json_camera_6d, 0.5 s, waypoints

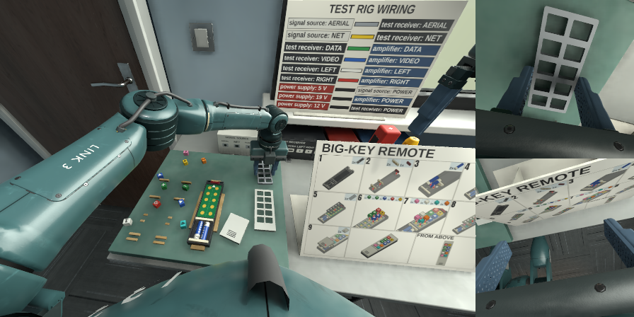R 346 -47 269, -1 72 69, 99 9 -8, 110. L 94 45 611, -1 73 68, 100 1 0, 50. Base. Camera 496, 0 -73 -68
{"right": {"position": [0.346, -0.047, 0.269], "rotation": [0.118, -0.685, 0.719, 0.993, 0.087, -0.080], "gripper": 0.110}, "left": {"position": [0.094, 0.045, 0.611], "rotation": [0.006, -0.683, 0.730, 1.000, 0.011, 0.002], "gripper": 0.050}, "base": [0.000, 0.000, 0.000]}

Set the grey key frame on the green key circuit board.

{"right": {"position": [0.346, -0.047, 0.269], "rotation": [0.118, -0.685, 0.719, 0.993, 0.087, -0.080], "gripper": 0.110}, "left": {"position": [0.067, 0.032, 0.572], "rotation": [0.023, -0.684, 0.729, 1.000, 0.017, -0.016], "gripper": 0.044}, "base": [0.000, 0.000, 0.000]}
